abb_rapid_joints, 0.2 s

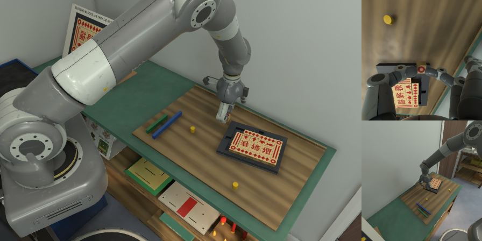R joints 6 56 25 88 -43 48 -13, 673 131 78, 4 3 -100, 84 54 5, 16, tips 0 -22 158, 30 107 169, 0 18 160, -30 108 169. Torso joints 839. Camera 124 -485 805, 36 64 -68, 87 -49 0
MoveAbsJ [5.8,55.6,25.4,87.5,-43.1,47.9,-12.9], vmax, fine, tool0;
g_MoveTo 16.2;
Set_thumb [0.0,-21.8,157.5];
Set_index [30.3,107.4,169.3];
Set_middle [0.0,17.6,160.2];
Set_ring [-30.3,108.1,169.1];
Set_torso [838.6];

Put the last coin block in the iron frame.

MoveAbsJ [9.6,56.5,25.4,85.8,-43.0,48.6,-18.4], vmax, fine, tool0;
g_MoveTo 1.4;
Set_thumb [0.0,-20.2,156.5];
Set_middle [0.0,14.4,158.7];
Set_ring [-30.3,108.7,168.4];
